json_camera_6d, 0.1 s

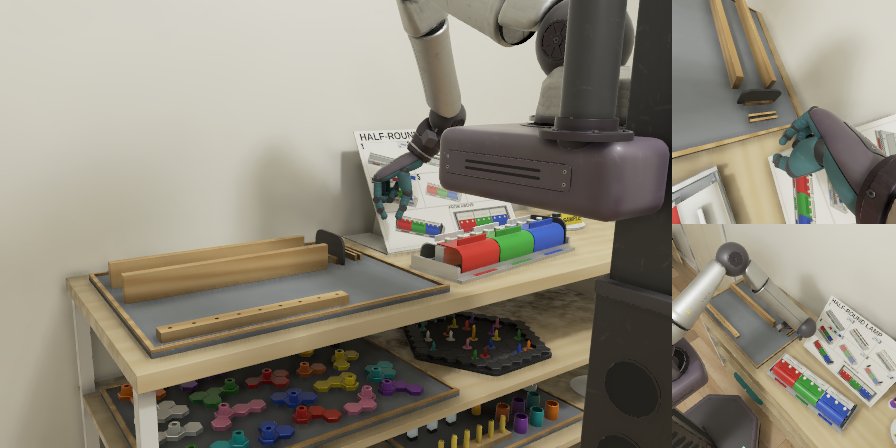R 120 -23 1334, 1 98 22, -97 -4 23, 7, tips 15 31 124, 16 62 126, 6 43 74, -10 40 66, -21 39 60. Base. Camera 369, 1 -98 -22
{"arm": {"position": [0.120, -0.023, 1.334], "rotation": [-0.229, 0.215, -0.949, -0.973, -0.040, 0.226], "gripper": 0.007, "thumb": [0.015, 0.031, 0.124], "index": [0.016, 0.062, 0.126], "middle": [0.006, 0.043, 0.074], "ring": [-0.010, 0.040, 0.066], "little": [-0.021, 0.039, 0.060]}, "base": [0.000, 0.000, 0.000]}

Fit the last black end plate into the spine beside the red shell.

{"arm": {"position": [0.068, -0.020, 1.316], "rotation": [0.082, 0.217, -0.973, -0.996, 0.033, -0.077], "gripper": 0.007, "thumb": [0.015, 0.031, 0.124], "index": [0.016, 0.061, 0.125], "middle": [0.007, 0.044, 0.073], "ring": [-0.010, 0.041, 0.065], "little": [-0.021, 0.039, 0.060]}, "base": [0.000, 0.000, 0.000]}
